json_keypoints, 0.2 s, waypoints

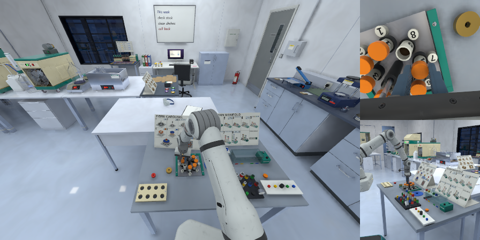R 531 306 68, -1 0 -100, -11 99 0, 28. Base. Camera 6 174 858, 77 22 -60, 28 -96 0
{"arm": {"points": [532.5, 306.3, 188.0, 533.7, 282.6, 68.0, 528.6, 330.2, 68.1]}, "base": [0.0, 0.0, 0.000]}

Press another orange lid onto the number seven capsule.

{"arm": {"points": [531.0, 307.0, 176.3, 532.5, 288.7, 56.4, 528.7, 324.1, 56.2]}}
